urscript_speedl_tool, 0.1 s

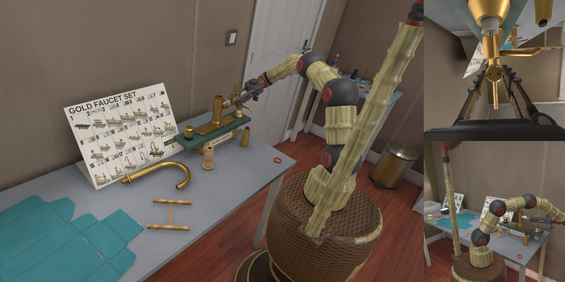R 175 593 1235, -71 21 -68, 69 -1 -72, 39. Base. Camera 818, 5 57 82, 100 -9 0

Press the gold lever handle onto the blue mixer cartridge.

speedl(in_tool([-0.010, -0.004, 0.039, 0.00, 0.00, 0.00]), a=5)
rq_move(199)
set_base([0.000, 0.000, 0.00])
